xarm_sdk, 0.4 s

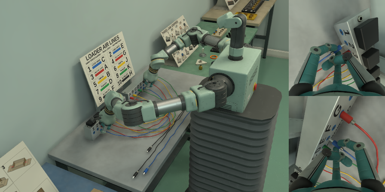R 624 -168 52, 40 1 -92, -92 -1 -40, 19, tips 0 28 101, 12 4 144, -11 3 144. L 622 314 52, 40 4 -92, 91 7 40, 19, tips 0 -28 102, 9 -2 142, -14 -4 146. Base. Camera -312 1406 1160, 43 -72 -54, -87 -49 -5
right.set_servo_cartesian([623.6, -168.5, 52.0, -156.6, 0.0, -89.1])
right.set_gripper_position(116)
right.move_thumb(0.0, 28.5, 101.2)
right.move_index(11.9, 3.9, 143.6)
right.move_middle(-11.5, 3.4, 144.2)
left.set_servo_cartesian([622.0, 313.8, 52.4, 156.5, -0.4, 94.3])
left.set_gripper_position(112)
left.move_thumb(0.0, -28.0, 101.9)
left.move_index(9.4, -1.6, 142.1)
left.move_middle(-14.0, -3.8, 146.0)
base.move(0.0, 0.0, 0.0)

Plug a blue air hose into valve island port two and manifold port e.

right.set_servo_cartesian([630.6, -167.5, 52.7, -156.6, 0.0, -89.1])
right.set_gripper_position(27)
right.move_thumb(0.0, 28.4, 101.0)
right.move_index(-3.7, 2.0, 136.2)
right.move_middle(4.1, 1.6, 136.5)
left.set_servo_cartesian([630.9, 313.8, 52.8, 156.8, 0.1, 93.4])
left.set_gripper_position(22)
left.move_thumb(0.0, -28.2, 100.1)
left.move_index(-4.6, 0.2, 134.0)
left.move_middle(-1.1, -1.3, 140.2)
